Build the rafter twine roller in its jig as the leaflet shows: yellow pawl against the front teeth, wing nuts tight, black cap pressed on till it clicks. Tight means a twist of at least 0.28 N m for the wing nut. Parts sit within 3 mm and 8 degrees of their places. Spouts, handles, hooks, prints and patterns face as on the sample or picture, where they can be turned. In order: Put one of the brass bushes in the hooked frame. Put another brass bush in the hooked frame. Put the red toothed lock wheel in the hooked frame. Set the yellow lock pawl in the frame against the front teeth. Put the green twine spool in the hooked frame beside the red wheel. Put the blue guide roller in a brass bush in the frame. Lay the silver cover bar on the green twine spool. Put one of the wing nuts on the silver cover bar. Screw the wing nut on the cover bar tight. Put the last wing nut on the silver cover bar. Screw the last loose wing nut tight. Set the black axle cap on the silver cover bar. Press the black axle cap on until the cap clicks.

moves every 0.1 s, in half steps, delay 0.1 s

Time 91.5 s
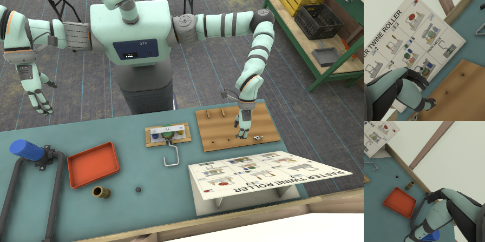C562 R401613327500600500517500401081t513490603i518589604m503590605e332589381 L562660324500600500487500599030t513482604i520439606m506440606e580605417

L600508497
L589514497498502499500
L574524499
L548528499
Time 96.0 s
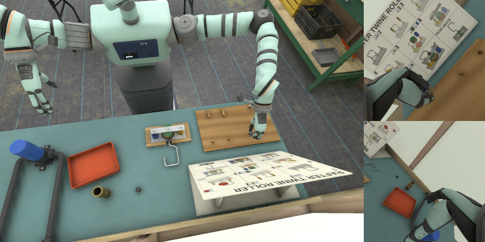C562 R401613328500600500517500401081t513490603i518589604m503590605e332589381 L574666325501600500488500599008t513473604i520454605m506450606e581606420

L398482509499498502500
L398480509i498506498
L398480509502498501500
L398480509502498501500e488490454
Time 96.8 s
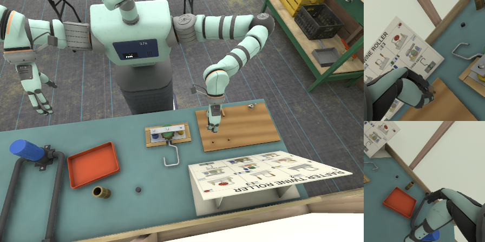C562 R401613327500600500517500401081t513490603i518589604m503590605e332589381 L529658328501600500485500599007t513472604i520454605m505450606e576603406

L399482510502498501500
L408486509
L421492510e453482440
L452504507
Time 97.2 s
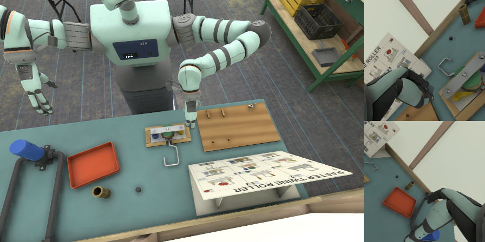C562 R401613327500600500517500401081t513490603i518589604m503590605e332589381 L505655330501600500484500599007t513472604i520454605m505450606e566599388

L484512502
L501510503499500502500
hold
Lt500485495i498508497m500510495
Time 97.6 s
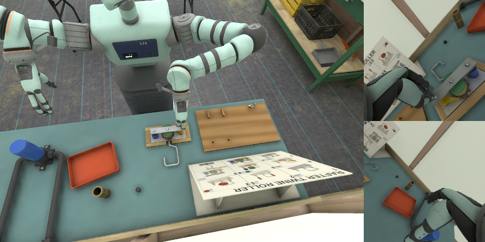C562 R401613327500600500517500401081t513490603i518589604m503590605e332589381 L501657330500600500484500599007t513472604i520454605m505450606e564600386

hold
hold
hold
hold
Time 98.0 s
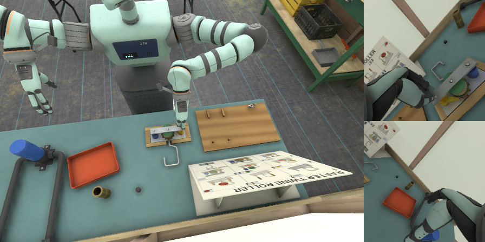C562 R401613327500600500517500401081t513490603i518589604m503590605e332589381 L501657330500600500484500599008t513473604i520455605m506451605e564600386

L504498501
hold
hold
hold
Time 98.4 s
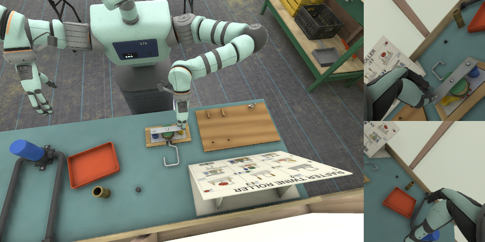C562 R401613327500600500517500401081t513490603i518589604m503590605e332589381 L502657330500600500484500599008t513473604i520455605m506451605e565600386

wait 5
L498508499t502484495i498506498
L496518499
L498518499
L500510500498502499500
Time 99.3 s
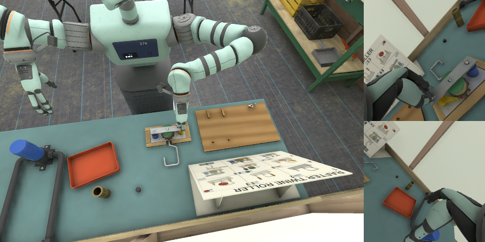C562 R401613327500600500517500401081t513490603i518589604m503590605e332589381 L501660330500600500484500599008t513473604i520455606m506451605e564601385

L499504502498510499500
L499502502500520500500
L501500503500528500500
L501498503500534500500
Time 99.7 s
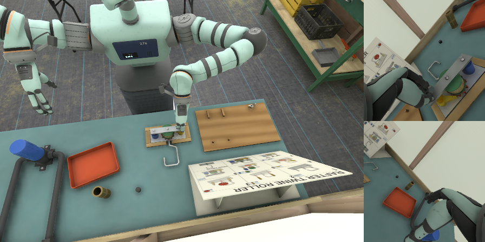C562 R401613327500600500517500401081t513490603i518589604m503590605e332589381 L501662329500600500497500600008t514473604i520455606m506451605e566604387

L499498504500534500500
L499498504500530500500
L501498503500518500500
Lt499484494m499508496
